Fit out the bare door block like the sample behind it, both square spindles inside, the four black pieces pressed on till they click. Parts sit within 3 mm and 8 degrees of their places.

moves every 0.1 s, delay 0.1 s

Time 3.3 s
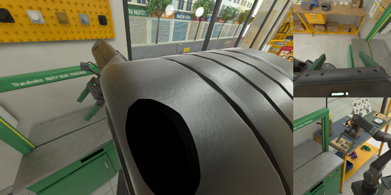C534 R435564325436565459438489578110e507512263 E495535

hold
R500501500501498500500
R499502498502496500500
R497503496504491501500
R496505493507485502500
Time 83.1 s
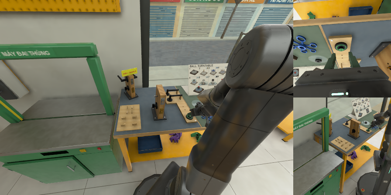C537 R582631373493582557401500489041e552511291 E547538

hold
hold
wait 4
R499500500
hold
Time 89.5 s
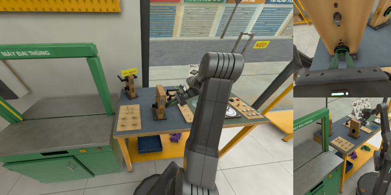C537 R539624389418557491489500599021e559529330 E547538

R494497497
R492497497
R493499498500501500500
R495500498
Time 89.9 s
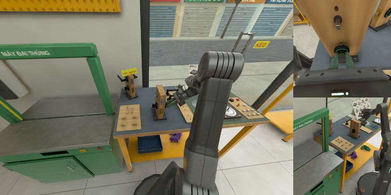C537 R537624389418557492490500599021e557528329 E547538

R497499498
R497500499
R496501499
R495500498
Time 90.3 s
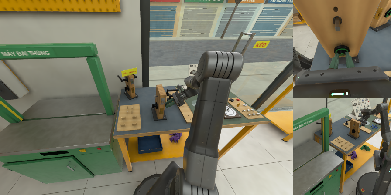C537 R535624389418557492490500599021e557528329 E547538

R492499498
R488500498
R487501498
R488501498
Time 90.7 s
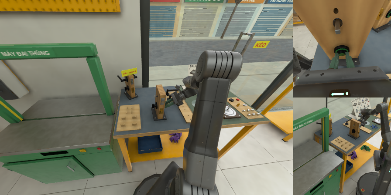C537 R532624389419558492490500599021e555527328 E547538

hold
hold
R496500499
R500499499500501500517
R501499499
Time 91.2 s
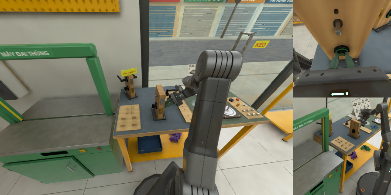C537 R533624388419558492490500600021e555527328 E547538

hold
hold
hold
hold
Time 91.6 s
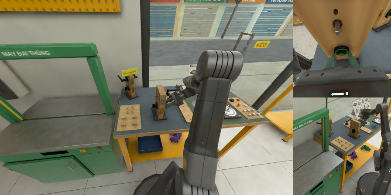C537 R533624388419558492491500600038e555527328 E547538

hold
hold
R500499499
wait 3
R506495499
R511491500
R516488502501500498500
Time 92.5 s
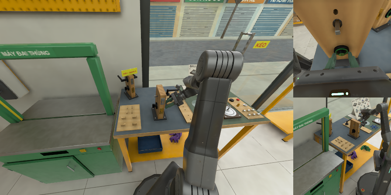C537 R535623389419558492491500600038e557526327 E547538

R519488506501500495506
R516493512501499490500
R511500520501499484500
R509504528502499477500
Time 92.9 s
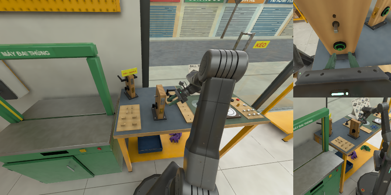C537 R542620393426567493490500599039e555526327 E547538

R511504534503500472500
R513503538503500468500
R515501541504500467500
R514501542505500467500
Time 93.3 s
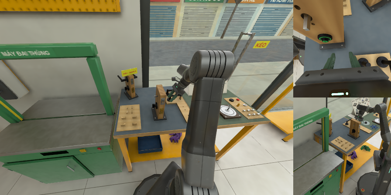C537 R547621409460592495489501599044e547528331 E547538

R514501539505500469500
R511502533505500473500
R509505525504500478500
R507506516502500484500
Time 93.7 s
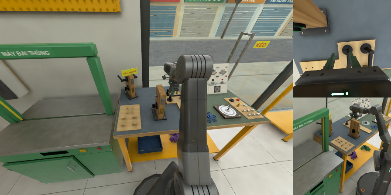C537 R553622425501600501489500599044e539534338 E547538

R505505508501500490500
R502502502
hold
R500499499
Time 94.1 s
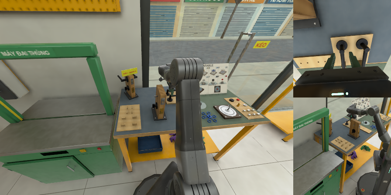C537 R555624428513599502489500599044e537536340 E547538

hold
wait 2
R501503498
R502508498
R504514499
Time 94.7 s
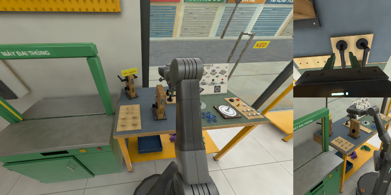C537 R555626428513599502489500599044e537536341 E547538

R504518499500500499500
R503518499
R502515499
R502511498
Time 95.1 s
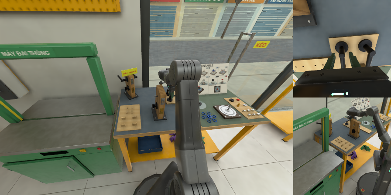C537 R556634428514599502489500599044e537539343 E547538

R501507498
hold
hold
R500499499500500500460
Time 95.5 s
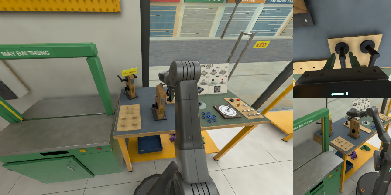C537 R557636428514599502489500599044e537539344 E547538

R500499499500500500460
R500499499500500500460
R500499499500500500471
hold
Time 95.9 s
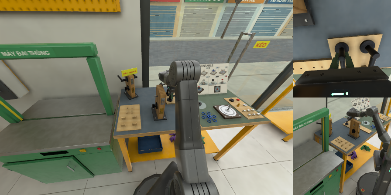C537 R557636428514599501489500599019e537539344 E547538

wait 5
R500494499
R500488499
R500482498
R500479498
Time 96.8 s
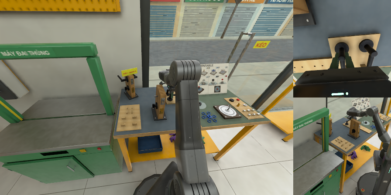C537 R557632428514599501489500599019e537538343 E547538

R499482497501498502500
R498488496502496505500
R497491493503492510500
R496491490504488514500
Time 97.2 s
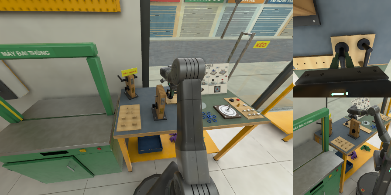C537 R556627427506600504483497598019e539534339 E547538

R497489487507485518500
R497487487509483521500
R498487487510482523500
R499488487510482523500
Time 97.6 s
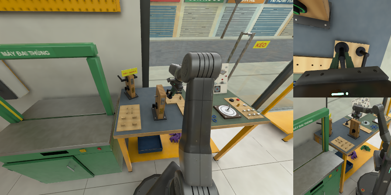C537 R554622422474595514463477590019e547528331 E547538

R499487487512482523500
R499487487513482524500
R498487486515482524500
R497486485516482524500
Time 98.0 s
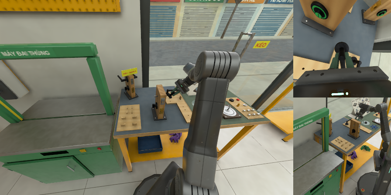C537 R554617417439577520454446570019e557528329 E547538

R496484483517482524500
R495483480518483523500
R493482477519484523500
R491481474520484523500
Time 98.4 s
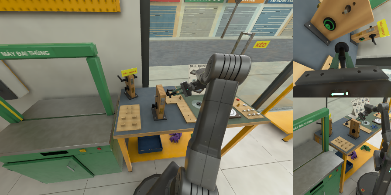C537 R551610409413546517464416540019e566530329 E547538

R490481471520486523500
R490481469519488522500
R490483471517490519500
R491486476513492515500
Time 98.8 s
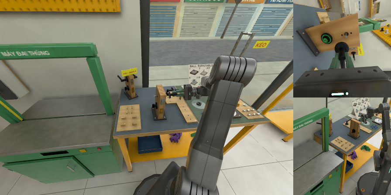C537 R547603397401512509488401509019e571532330 E547538

R494490483509495511500
R496494489505497507500
R498497494502498503500
hold
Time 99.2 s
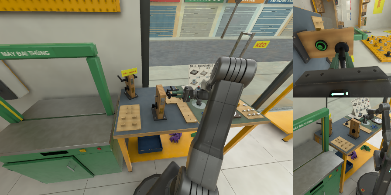C537 R545600392400501504499400500019e572533330 E547538

R500499498
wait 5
R499499498
hold
hold
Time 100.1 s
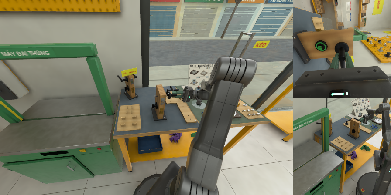C537 R545600392400501504499400500019e571533330 E547538

hold
R496499498501500501500
R492499498502501501500
R489499498
R489499497
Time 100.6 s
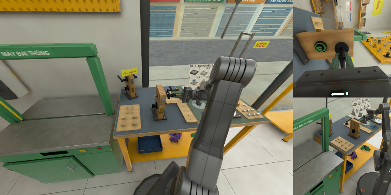C537 R542600392400500505500400499019e570532330 E547538

R489499497
R490498498
R490498498
R490499497
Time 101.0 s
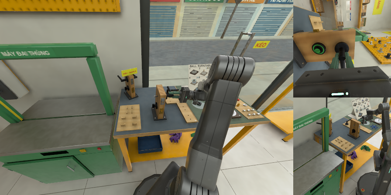C537 R538600391400500505500400499019e568531330 E547538

R487499497
R486499498
R486499498
hold
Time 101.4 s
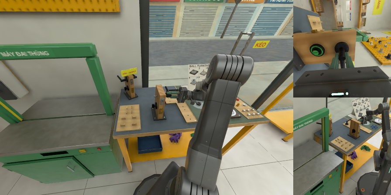C537 R534600391400500505500400499019e565530329 E547538

hold
R495500498
R500500498500500500523
R501500498
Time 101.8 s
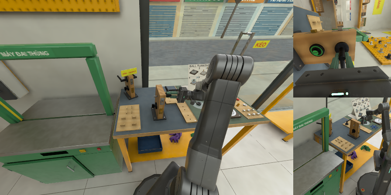C537 R535600391400500505500400499019e567530329 E547538

hold
hold
hold
hold
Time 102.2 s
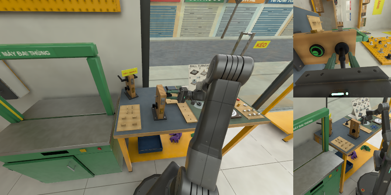C537 R535600391400500505500400499042e567530329 E547538

hold
R500499499
hold
hold
R505499499
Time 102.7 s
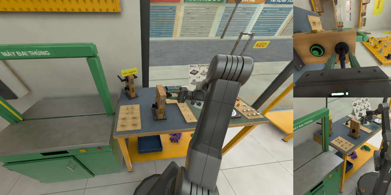C537 R535600391400500505500400499042e567531330 E547538

R512499498
R521500498501501499500
R526501500501501498500
R524503505502502494500
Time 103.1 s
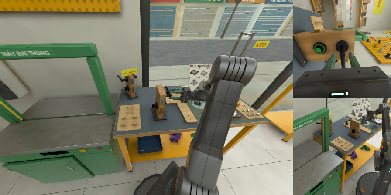C537 R544600391400501506499400498042e571532330 E547538

R518506512504504490494
R513510520506505484500
R510516527507507479500
R509520532509508475500
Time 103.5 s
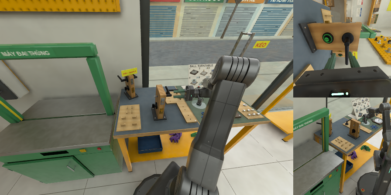C537 R550605400404523514476403491036e571531329 E547538

R508523535510508472500
R507525536510508470500
R505526536510507470500
R504526535509507470500
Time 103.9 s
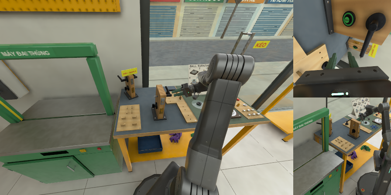C537 R554616416423557529437424483036e564529329 E547538

R504525533509506470500
R503522530509506470500
R501520529510506470500
R499515528511505471500
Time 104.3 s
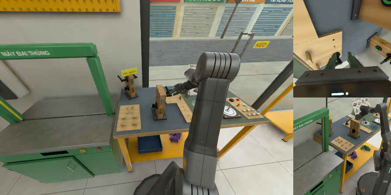C537 R555627430457579544410461481036e554528331 E547538

R496510526511504474500
R494505521511503479500
R492501516510502484500
R493499510507501490500
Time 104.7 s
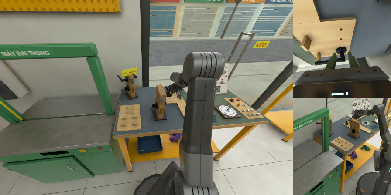C537 R553629440485581557402494482036e544529332 E547538

R494499505505501495500
R497499502
R499499500501500499500
R500499499
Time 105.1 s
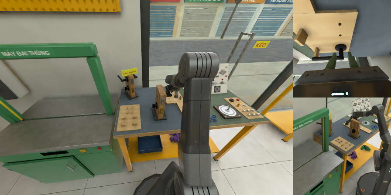C537 R552629442489579561402500482036e542529332 E547538

hold
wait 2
R500502501
R501506505
R501510509
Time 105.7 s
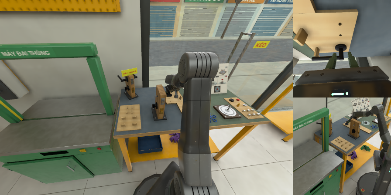C537 R552630443489579561402500482036e542530334 E547538

R501513511
R500514511
R499513509
R498508507
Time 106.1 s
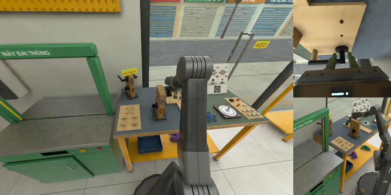C537 R552636448489579561402500482036e542535340 E547538

R499504503
R500501501
hold
hold
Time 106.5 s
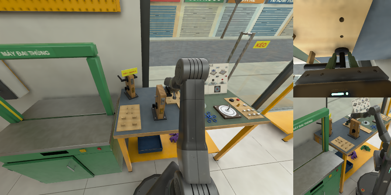C537 R552639450489579561402500482036e542536341 E547538

R500499499500500500464
hold
hold
hold
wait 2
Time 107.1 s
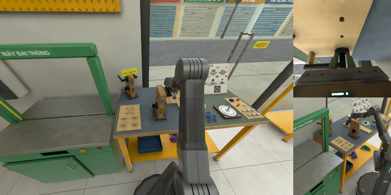C537 R552639450489579561402500482018e542536341 E547538

hold
hold
R500494498
R500488498
R500481499
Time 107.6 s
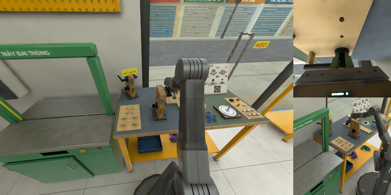C537 R552637450489579560402500482018e542535340 E547538

R500478499
R498481499499499499500
R496486498497497497500
R491486497494493494500
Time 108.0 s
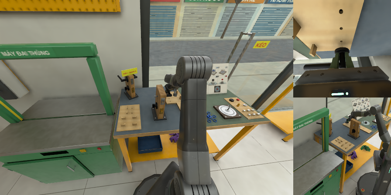C537 R551630450489580559402501481018e542533338 E547538

R486482495492489492500
R480479491489486489500
R474478486486484485500
R470479480485483483500
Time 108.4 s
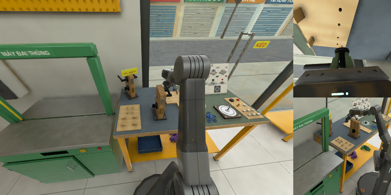C537 R544623447492589545408510463018e537532336 E547538

R467481476485483482500
R465483473485483481500
R465485471485483481500
R465487468486483481500
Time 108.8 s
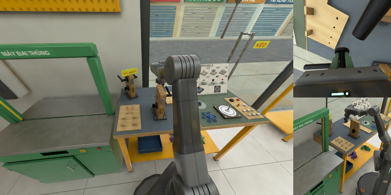C537 R530615437509597524425522437018e526532334 E547538

R465488466487483481500
R466488464488483481500
R468488463488482481500
R471488462488482481500
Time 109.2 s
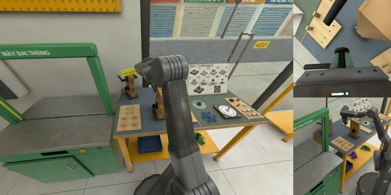C537 R515610423532594510451526417018e515531329 E547538

R474489460487482480500
R477489458487482480500
R482489457487483480500
R490488457486484481500
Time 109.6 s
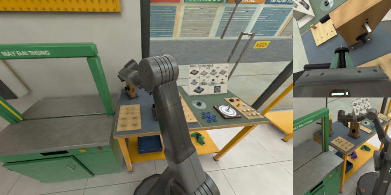C537 R504605405557582506483519403018e506529321 E547538

R497488459486485481500
R503490465487487484500
R507493472489491488500
R508495481493495492500
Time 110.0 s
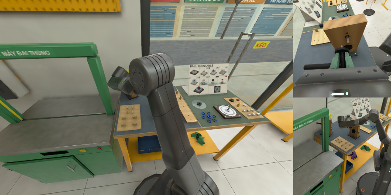C537 R503600390575566505507500400018e504526314 E547538

R506497489496497495500
R504498494
R502499498499500499500
hold
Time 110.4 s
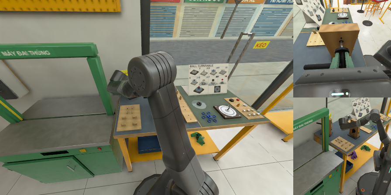C537 R505599385579561505510494401018e504525312 E547538

hold
hold
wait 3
R502499500
hold
